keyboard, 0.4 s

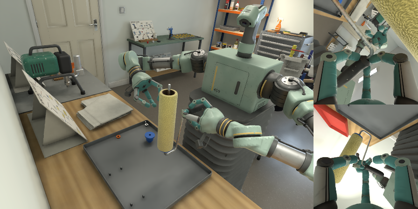R 13 400 695, 52 53 -67, 78 1 62, 40, tips 0 -30 139, 23 14 138, -24 13 137. L 137 381 627, -62 12 77, -77 -24 -59, 23, tips 0 17 128, 21 -10 131, -16 -6 131. Base. Camera 654, 3 50 87, 100 -6 0

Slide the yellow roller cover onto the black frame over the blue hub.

R> a6 f70 w32 i19 j15 z18 thumb 0 -6 0 index 8 5 1 middle -7 5 1 L> f52 s1 x15
